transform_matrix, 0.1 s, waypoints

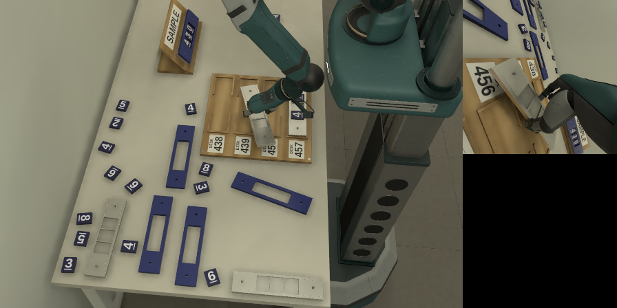R 306 -52 847, 13 -39 -91, 95 32 0, 31, tips 16 16 124, 15 79 125, 6 45 63. Base. Camera 294 917 1989, 5 -58 -81, -100 -10 0
matrix: -0.291 0.948 0.131 0.306 0.863 0.319 -0.391 -0.052 -0.412 -0.001 -0.911 0.847; gripper: 0.031; thumb: 0.016 0.016 0.124; index: 0.015 0.079 0.125; middle: 0.006 0.045 0.063
base: 0.000 0.000 0.000

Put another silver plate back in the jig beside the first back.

matrix: -0.075 0.997 0.033 0.278 0.904 0.082 -0.420 -0.110 -0.421 -0.002 -0.907 0.839; gripper: 0.017; thumb: 0.016 0.032 0.122; index: 0.017 0.062 0.123; middle: 0.006 0.045 0.062
